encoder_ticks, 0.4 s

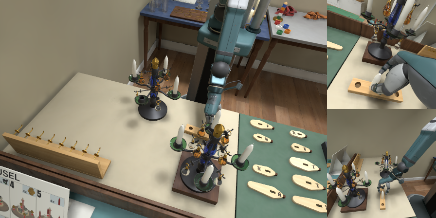R joints -15 41 110 -13 31, 625 183 101, 6 34 -94, 99 -16 0, 20, tips 15 22 124, 15 71 126, 6 43 74. Torso joints 651. Base. Camera 1245 190 785, -63 -26 -73, -45 89 8
1877,2518,3302,1899,2402,20,15,22,124,15,71,126,6,43,74,651,0,0,2048

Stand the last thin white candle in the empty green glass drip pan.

1875,2532,3298,1888,2404,18,15,25,124,15,67,126,6,43,74,651,0,0,2048
